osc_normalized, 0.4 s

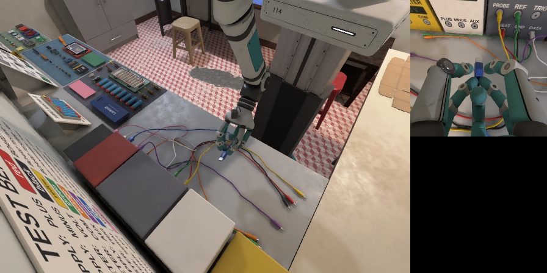R 435 30 104, 73 20 -65, -36 -69 -62, 23, tips 0 -29 147, 27 -9 146, 5 7 147, 12 -17 93, -8 -3 147. Base. Camera 733 250 669, -40 -45 -80, -72 70 -3

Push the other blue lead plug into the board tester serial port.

[0.238, -0.426, 0.041, 0.013, -0.087, -0.173, 0.73, 0.000, 0.000, 0.000, 0.000, 0.000, 0.000, 0.000, 0.000, 0.000, 0.000, 0.000, 0.000, 0.000, 0.000, 0.000, 0.000, 0.000, 0.000]
